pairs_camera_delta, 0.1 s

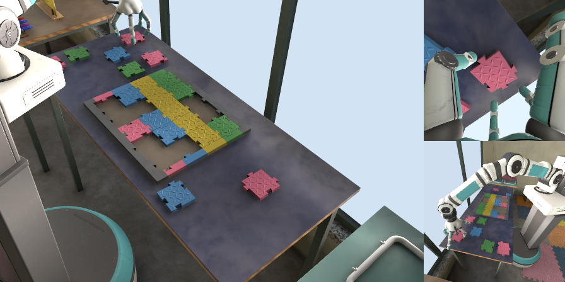R -333 -463 1733, -4 72 69, 88 -31 37, 108, tips 0 -62 146, 113 -36 129, 36 50 146, -37 50 146, -113 -37 129. Base. Camera 938, 3 -71 -70

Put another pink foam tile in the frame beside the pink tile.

position x=+1 y=+2 z=+4 rotation rx=+0.3 ry=+0.1 rz=+0.1 grip=+1 thumb thumb_x=+0 thumb_y=+0 thumb_z=+0 index index_x=+0 index_y=+0 index_z=+0 middle middle_x=+0 middle_y=+0 middle_z=+0 ring ring_x=+0 ring_y=+0 ring_z=+0 little little_x=+1 little_y=+1 little_z=+0 | base forward=+0 left=+0 turn_left=+0.0
